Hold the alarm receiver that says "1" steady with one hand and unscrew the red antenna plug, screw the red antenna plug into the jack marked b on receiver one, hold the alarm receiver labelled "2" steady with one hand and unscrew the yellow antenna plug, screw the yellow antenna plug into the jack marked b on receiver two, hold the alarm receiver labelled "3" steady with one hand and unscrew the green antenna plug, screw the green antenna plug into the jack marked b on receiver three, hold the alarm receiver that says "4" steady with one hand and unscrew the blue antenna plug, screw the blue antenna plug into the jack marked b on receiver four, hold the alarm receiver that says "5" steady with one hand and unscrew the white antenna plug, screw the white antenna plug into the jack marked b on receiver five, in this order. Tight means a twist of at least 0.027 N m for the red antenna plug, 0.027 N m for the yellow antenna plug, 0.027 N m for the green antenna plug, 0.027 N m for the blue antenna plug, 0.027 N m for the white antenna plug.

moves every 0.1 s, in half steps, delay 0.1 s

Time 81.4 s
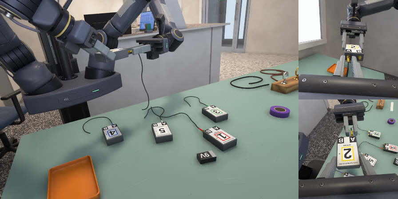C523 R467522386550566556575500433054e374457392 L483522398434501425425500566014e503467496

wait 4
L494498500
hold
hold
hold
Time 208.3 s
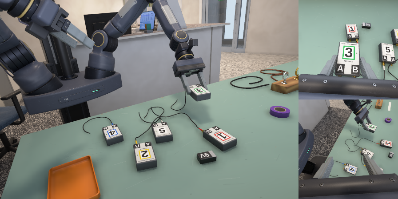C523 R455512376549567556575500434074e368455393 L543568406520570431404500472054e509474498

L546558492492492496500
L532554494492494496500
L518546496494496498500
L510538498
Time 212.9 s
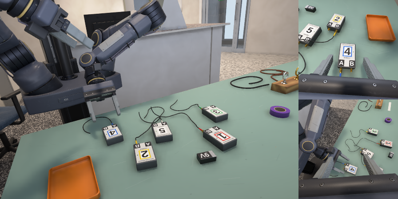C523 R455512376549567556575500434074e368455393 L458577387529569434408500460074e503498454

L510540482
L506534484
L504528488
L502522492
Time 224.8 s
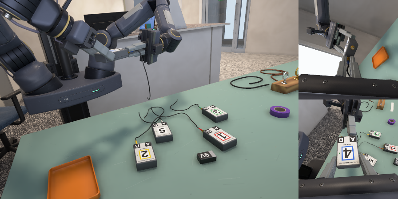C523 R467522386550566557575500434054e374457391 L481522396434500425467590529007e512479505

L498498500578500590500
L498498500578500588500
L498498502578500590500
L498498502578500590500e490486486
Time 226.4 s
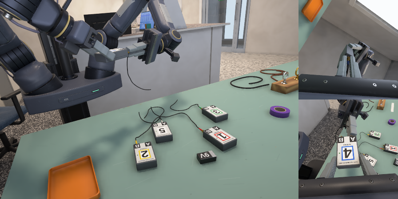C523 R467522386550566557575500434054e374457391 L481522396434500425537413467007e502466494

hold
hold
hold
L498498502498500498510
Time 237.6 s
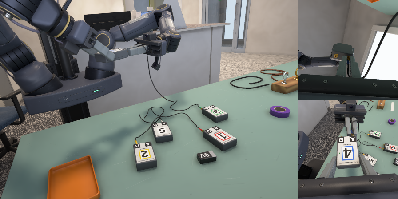C523 R467522386549566556575500434054e374457392 L481522396434500425570535438007e519495514

L496498500580502590500
L496498500580502592500
L496498502580500590500
L496498502582500592500
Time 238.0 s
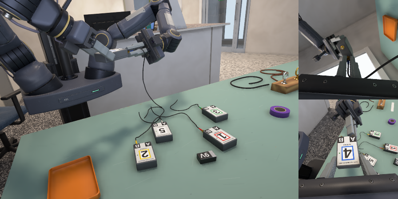C523 R467522386549566557575500434054e374457391 L481522396434500425524595479007e515484509

L496498502580500592500
L496498502580500592500
L496498502580500592500
L496498502580500592500
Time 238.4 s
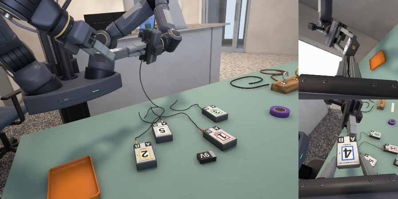C523 R467522386550566557576500434054e374457391 L481522396434500425459584536007e511477505

L498498500580500592500
L498498502578500592500
L498498502578500592500
L498498502580500592500
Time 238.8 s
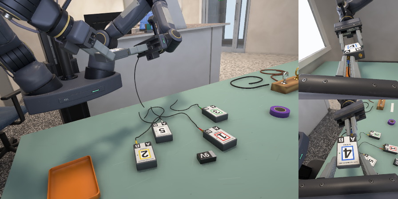C523 R467522386550566557575500434054e374457391 L481522396434500425425511566007e508473501

L498496502582500594500
L498496502580500590500
L498498502580500592500
L498498502580500592500
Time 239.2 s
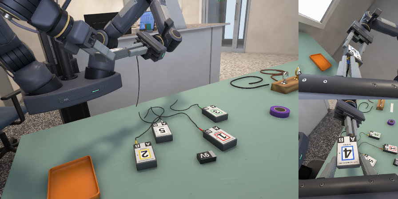C523 R467522386550565557575500434054e374457391 L481522396434501425447429546007e505469497

L500498502580500592500
L500498502580500592500e496494490
L500498502578500590500
L500498504570500580500
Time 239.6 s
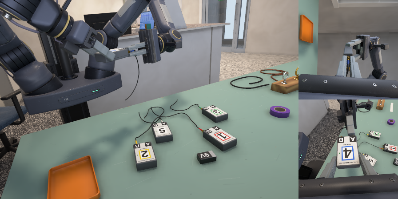C523 R467522386550566556575500434054e374457391 L481522396434500425509401492007e504467495

L500498502556500564500
L498498502534500538500
hold
hold
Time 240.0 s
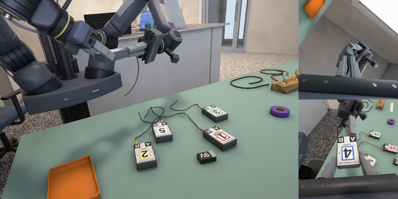C523 R467522386550566556575500434054e374457391 L481522396434500425537414466007e503466494

hold
L500498502500500500510
L500498502500500500507
hold
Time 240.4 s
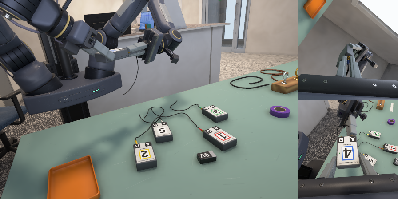C523 R467522386550566556575500434054e374457391 L481522396434500425537414466007e503466494

hold
hold
hold
L498500502498500498500
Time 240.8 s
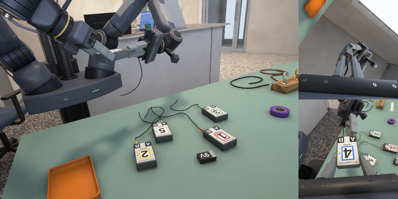C523 R467523386550566556575500434054e374457392 L482522396434500425537414466014e503466494

L496500502476500472500
L496498502446500438500
L498498502426500416500
L498500502418500408500
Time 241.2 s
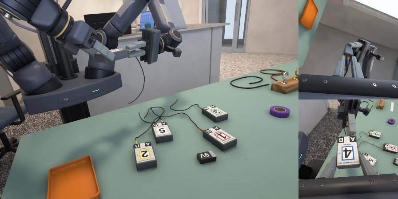C523 R467522386550566556575500434054e374457392 L481522397434500425502400498014e504467495

L498500500418500406500
L498498500418500406500
L498498500418500406500e514516516
L498498502420500408500
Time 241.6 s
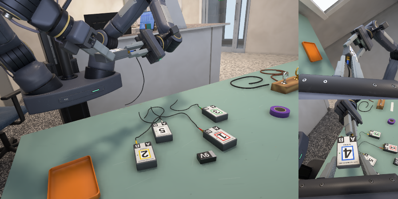C523 R467522386550566556575500434054e374457392 L481522396434500425443435550014e506470498

L498498502418500406500
L498498502418500406500
L498500500418500406500
L498500500418500406500
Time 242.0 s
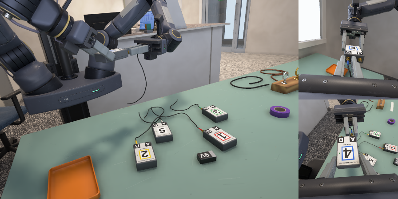C523 R467522386550566556575500434054e374457392 L481522396434500425426520565014e508473501

L496498502418500406500e516526518
L498498502420500408500
L498498502420500406500
L498498500420500406500
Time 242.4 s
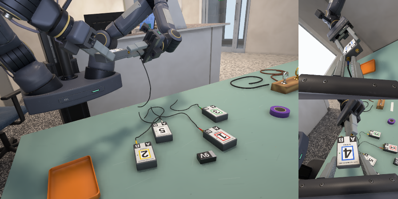C523 R467522386550566556575500434054e374457392 L481522396434500425466589530014e511478505

L496498500420502408500
L498498502418502406500
L498498502420500410500
L498498500420500408500e520546522
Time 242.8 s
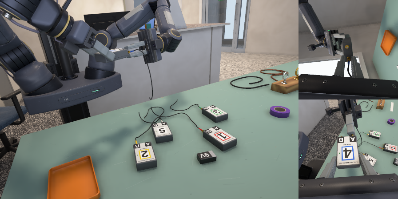C523 R467522386550566556575500434054e374457392 L481522396434500425531591473014e515484509

L496498500420500408500
L498498502420500408500
L498498502428500418500
L498498500438500428486
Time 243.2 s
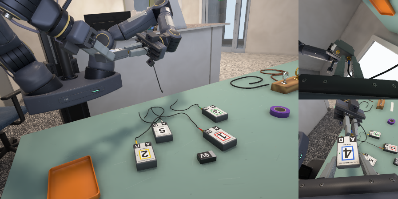C523 R467522386550566556575500434054e374457392 L481522396434500425572528437014e519495514

L498500500458500452500
L496498502482500480500
L498498502
hold
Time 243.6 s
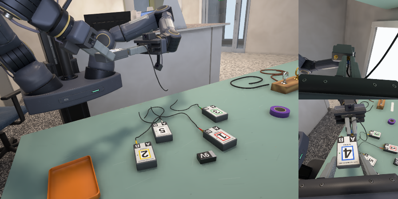C523 R467522386550566556575500434054e374457392 L481522396434500425575500434007e520499515

R498498500
hold
hold
hold
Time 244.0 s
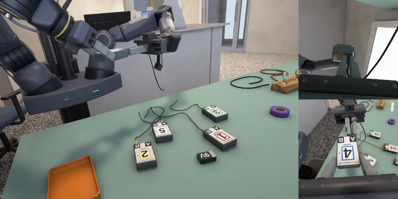C523 R467522386550566556575500434054e374457392 L481522396434500425575500434007e520499515

L496500502532500536500
L496500502566500574500
L496498500580500590500
L496498500580500592500
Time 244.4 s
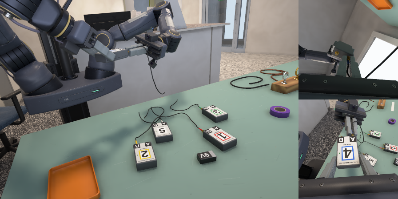C523 R467522386549566556575500434054e374457392 L481522396434500425563555445007e517491513

L496498502580500590500
L496498502580502592500
L496498502580502592500
L496498500582500594500
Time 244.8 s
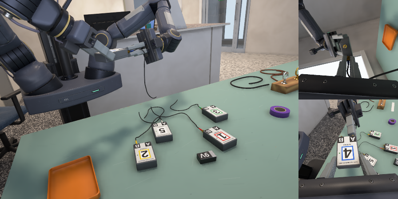C523 R467522386549566557575500434054e374457392 L481522396434500425508599493007e514482508

L496498502582500594500
L496498502580500592500
L498498502580500592500
L498498502580500592500
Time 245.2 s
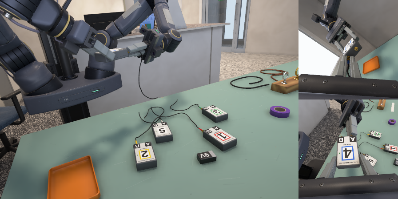C523 R467522386550566557575500434054e374457391 L481522396434500425446570547007e510476503

L498498502580500592500
L498498502580500592500
L498498502580500592500
L498498502580500592500
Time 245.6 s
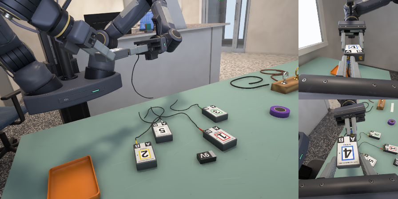C523 R467522386550566557575500434054e374457391 L481522396434500425425488566007e507472500

L498498502580500592500
L498498502580500592500
L498498502580500592500
L500498504580500592500
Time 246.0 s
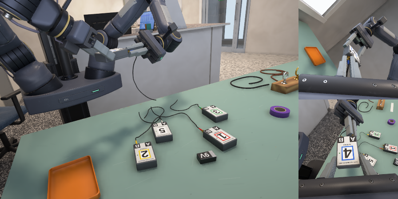C523 R467522386550566556575500434054e374457392 L481522396434500425461415534007e505469496

L500498504580500590500
L500498502580500592500
L498498502570500580500
L498498502556500564500
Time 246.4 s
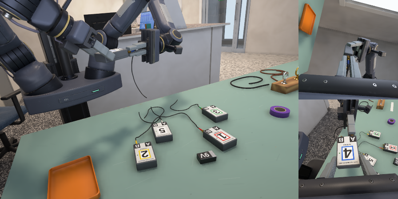C523 R467522386550566556575500434054e374457392 L482522397434500425522405480007e502466494

L498498502532500536500
L498500502512500514500
hold
hold
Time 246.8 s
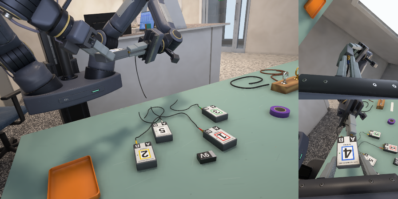C523 R467522386550566556575500434054e374457392 L482522397434500425538414466007e502466493

L500498504
L502498508
L498498512
L490498518
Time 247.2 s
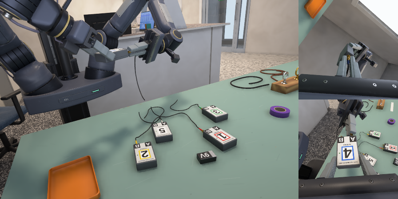C523 R467522386550566556575500434054e374457392 L482522398434500425538414467007e502466494

L480498522
L474498522
L474498518
L478498512
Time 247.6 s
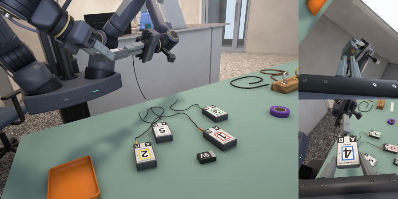C523 R467522386550566556575500434054e374457392 L478522402434500425538414467007e500463497

L486498506
L492498500
L496498498
hold
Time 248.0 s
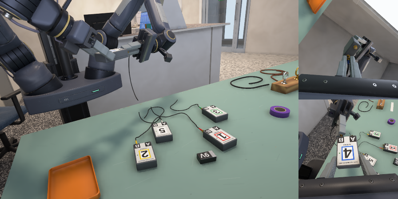C523 R467522386550566556575500434054e374457392 L476521403434500425538414467007e500463497

hold
hold
L496500500e506504502
L496500498e506506502
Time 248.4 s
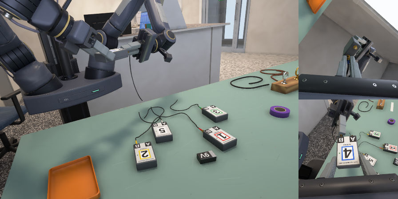C523 R467522386550566556575500434054e374457392 L476522402434500425538414467007e500463497

L496500498
L494498498
L492498496
L494498496
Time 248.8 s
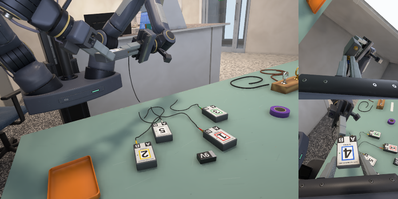C523 R467522386550566556575500434054e374457392 L475522402434500425538414467007e500464497

L494498496
L496498498
hold
hold
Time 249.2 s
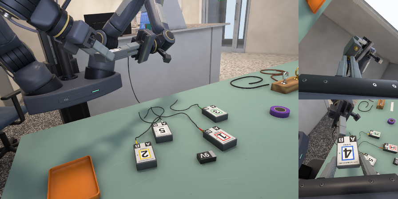C523 R466522386550566556575500434054e374457392 L475522401434500425538414467007e500464497

hold
L496498500468500462500
L496498500434500424500
L496498500420500406500
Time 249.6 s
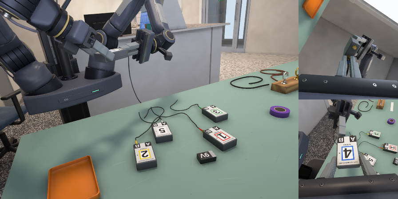C523 R466522386550566556575500434054e374457392 L475522401434500425514402487007e501464497

L496498500418500406500
L496498500418500406500
L496498500418500408500
L496498500418502406500
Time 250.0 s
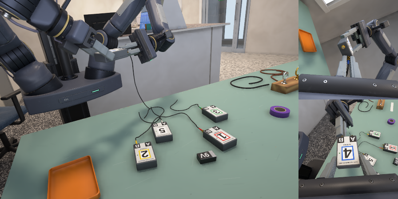C523 R466522386550566556575500434054e374457392 L475522401434500425450425543007e502466500

L496498500420502408500e516516514
L496498500418502406500
L498498502420500410500
L496498502420500408500
